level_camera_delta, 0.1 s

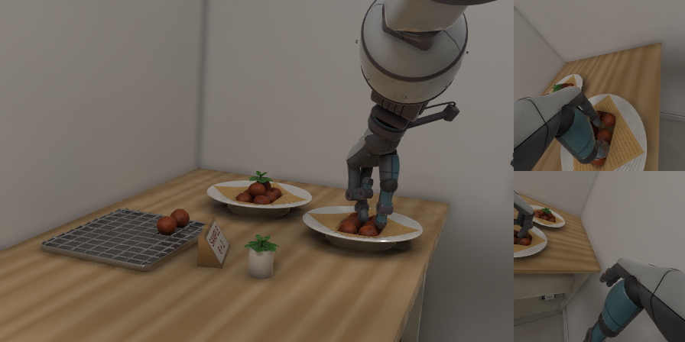R 575 243 1287, 0 100 0, -50 0 86, 119, tips 21 -14 152, 30 130 154, 6 130 155. L 227 334 1200, 6 99 -13, 41 -14 -90, 20, tips 21 -30 153, 23 -86 155, 9 -55 86. Base. Camera 384, 1 22 98, 100 -6 0

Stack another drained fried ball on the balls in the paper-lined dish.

L497483499500500500510t500506500i498493500m500500505
